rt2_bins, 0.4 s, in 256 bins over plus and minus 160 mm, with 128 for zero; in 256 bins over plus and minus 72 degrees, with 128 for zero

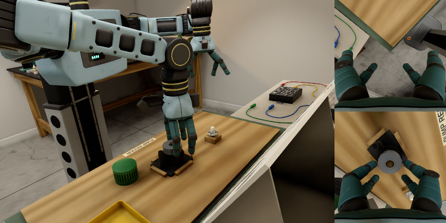R 477 -168 62, -1 0 -100, -63 78 1, 55, tips 18 -35 131, 19 36 131, -19 34 131, -19 -34 131. L 428 154 158, 0 -1 -100, -91 -42 0, 112, tips 19 83 123, 19 -82 123, -19 -39 131, -19 38 131. Base. Camera 702 -604 346, -47 80 -37, 88 46 -10

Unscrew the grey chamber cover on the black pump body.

0 131 120 128 128 128 76 131 128 128 128 128 128 128 128 128 128 128 128 128 128 128 128 128 128 128 0 128 128 128 128 128 128 128 128 128 128 128 128 128 128 128
